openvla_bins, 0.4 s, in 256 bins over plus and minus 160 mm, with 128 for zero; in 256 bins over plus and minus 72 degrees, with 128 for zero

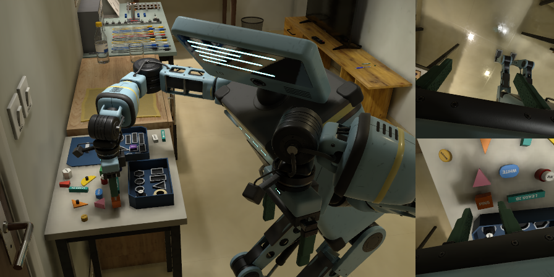R -286 147 1294, 1 85 52, -28 -50 82, 46. L 139 174 769, 0 86 52, -37 -48 80, 110. Base. Camera 1641, 0 -86 -52

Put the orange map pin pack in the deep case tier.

128 134 131 127 128 129 107 128 128 128 128 128 128 255 128 128 128
